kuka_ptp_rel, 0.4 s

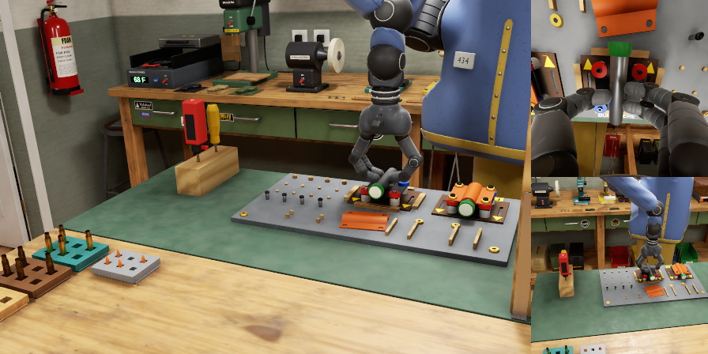R joints 128 14 -123 127 -51 16 -94, 557 15 56, 0 0 -100, 38 -93 0, 17, tips 0 -23 159, 15 16 160, -15 16 160. Torso joints 634. Camera 1516 794 515, -59 -74 -34, -77 64 -6

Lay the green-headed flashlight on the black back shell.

PTP_REL {A1 -0.26, A2 0.03, A3 -0.11, A4 0.17, A5 0.01, A6 -0.39, A7 0.04}
GRIP(2.1)
